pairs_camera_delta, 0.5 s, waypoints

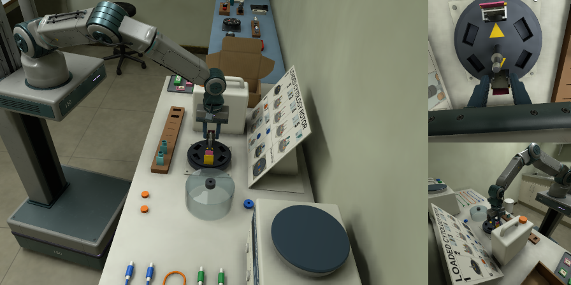R -11 -28 1220, -5 75 66, -100 -7 0, 33. Base. Camera 857, 6 -76 -65

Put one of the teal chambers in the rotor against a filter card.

position x=-9 y=-21 z=-20 rotation rx=+0.4 ry=-5.3 rz=-4.4 | base forward=+0 left=+0 turn_left=+0.0
